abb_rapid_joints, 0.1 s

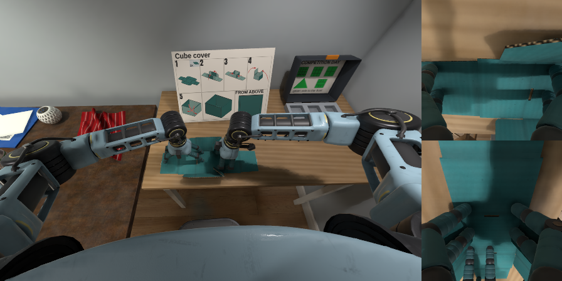R joints 70 39 -98 112 -110 67 77, 384 -71 22, 0 18 -98, -100 3 1, 49, tips 19 -33 131, 19 32 131, -19 32 131, -19 -32 131. L joints 59 33 -85 103 -119 85 -21, 411 90 8, 1 1 -100, -2 -100 -1, 112, tips 19 77 124, 19 -74 126, -19 -74 126, -19 77 124. Torso joints 670. Base. Head -4 58. Camera 121 -5 596, 53 -4 -85, -7 -100 0
T_ROB_R: MoveAbsJ [70.3,39.4,-98.0,111.6,-109.6,67.3,77.1], vmax, fine, tool0;
T_ROB_R: g_MoveTo 49.3;
T_ROB_R: Set_thumb [18.7,-33.3,131.2];
T_ROB_R: Set_index [18.6,32.2,131.0];
T_ROB_R: Set_middle [-18.6,32.1,130.9];
T_ROB_R: Set_ring [-18.6,-32.3,130.9];
T_ROB_L: MoveAbsJ [58.8,32.9,-84.8,102.5,-119.0,84.6,-21.4], vmax, fine, tool0;
T_ROB_L: g_MoveTo 111.7;
T_ROB_L: Set_thumb [19.1,77.0,124.5];
T_ROB_L: Set_index [18.6,-74.1,126.1];
T_ROB_L: Set_middle [-18.6,-74.3,126.0];
T_ROB_L: Set_ring [-18.6,77.4,124.4];
Set_torso [670.3];
Set_base [0.0,0.0,0.0];
Set_head [-4.0,58.0];

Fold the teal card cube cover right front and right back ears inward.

T_ROB_R: MoveAbsJ [70.3,38.4,-97.9,111.1,-109.6,67.5,77.5], vmax, fine, tool0;
T_ROB_R: g_MoveTo 63.5;
T_ROB_R: Set_thumb [18.7,-41.3,131.2];
T_ROB_R: Set_index [18.6,41.2,131.0];
T_ROB_R: Set_middle [-18.6,47.1,130.9];
T_ROB_R: Set_ring [-18.6,-47.3,130.9];
T_ROB_L: MoveAbsJ [58.6,32.3,-85.5,101.8,-119.5,85.0,-21.4], vmax, fine, tool0;
T_ROB_L: Set_thumb [19.1,76.0,124.5];
T_ROB_L: Set_index [18.6,-74.6,125.9];
T_ROB_L: Set_middle [-18.6,-75.4,125.8];
T_ROB_L: Set_ring [-18.6,74.7,126.2];
Set_base [0.2,-0.1,0.0];
Set_head [-3.9,57.9];
